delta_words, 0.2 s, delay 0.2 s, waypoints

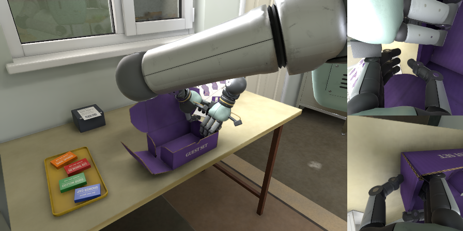R 134 510 797, -40 92 -6, -64 -32 -70, 5, tips 0 -11 143, 23 13 144, 0 12 144, -23 9 145. L 104 446 863, 47 75 46, -62 65 -43, 15, tips 0 14 143, 23 -18 147, 0 -18 147, -23 -18 146. Base. Camera 544, -1 46 89, 100 2 0

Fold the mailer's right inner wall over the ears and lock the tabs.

R left 1 down 5 away 1 tipaway 0 close 4t500510497i500490496m500491497r500487493 L left 14 up 26 near 15 tipright 1 open 43t500542504i500500500m500500500r500498500 B500500500
